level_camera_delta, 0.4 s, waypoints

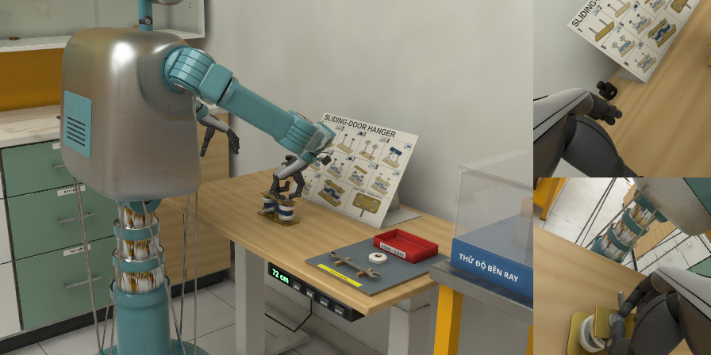R 61 680 1895, 0 100 1, -99 0 -11, 2, tips 18 34 106, 18 58 108, 6 44 67. L -160 606 2174, 0 100 0, -96 0 -29, 96, tips 15 12 123, 21 -106 124, 4 -106 125. Base. Camera 749, 0 31 95, 100 0 0

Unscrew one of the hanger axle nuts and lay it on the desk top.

R498500498499412499498t500503499i501497498m500501499 L500500500500500500500 B500500500
